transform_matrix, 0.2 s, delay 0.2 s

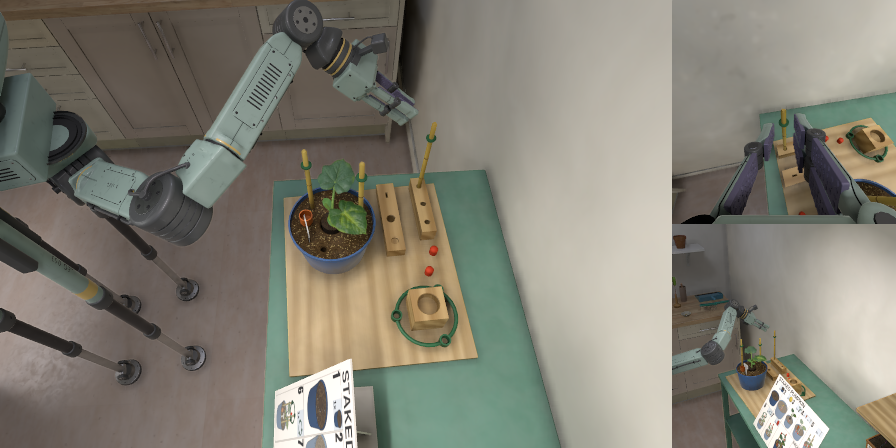R 888 -100 296, 72 -32 -62, -40 -92 1, 24. Base. Camera 637 -648 881, 9 49 -87, 97 -25 -4
matrix: 0.570 -0.402 0.716 0.888 -0.245 -0.915 -0.319 -0.100 0.784 0.006 -0.620 0.296; gripper: 0.024
base: 0.000 0.000 0.000

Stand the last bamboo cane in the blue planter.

matrix: 0.566 -0.399 0.722 0.892 -0.242 -0.917 -0.318 -0.101 0.788 0.005 -0.615 0.294
